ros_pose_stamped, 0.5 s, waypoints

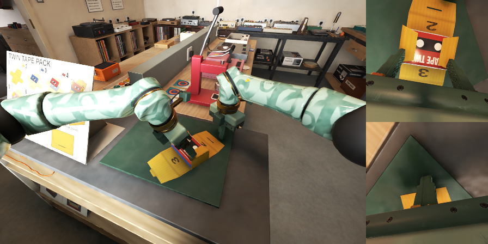R 634 -46 21, 3 -3 -100, -69 -72 0, 0. L 527 79 63, 30 -31 -90, -71 -70 0, 83. Base. Camera 193 16 425, 76 15 -63, 19 -98 0
right_pose: {position: {x: 0.6337, y: -0.0458, z: 0.0214}, orientation: {x: 0.928, y: -0.372, z: 0.022, w: 0.010}}
right_gripper: {position: 0.0000}
left_pose: {position: {x: 0.5266, y: 0.0791, z: 0.0631}, orientation: {x: 0.900, y: -0.375, z: 0.203, w: 0.085}}
left_gripper: {position: 0.0827}
base: {forward: 0.0000, left: 0.0000, turn_left: 0.000}

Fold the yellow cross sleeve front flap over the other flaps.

right_pose: {position: {x: 0.6260, y: -0.0341, z: 0.0208}, orientation: {x: 0.930, y: -0.368, z: 0.021, w: 0.010}}
right_gripper: {position: 0.0002}
left_pose: {position: {x: 0.5267, y: 0.0793, z: 0.0605}, orientation: {x: 0.901, y: -0.375, z: 0.200, w: 0.087}}
left_gripper: {position: 0.0826}
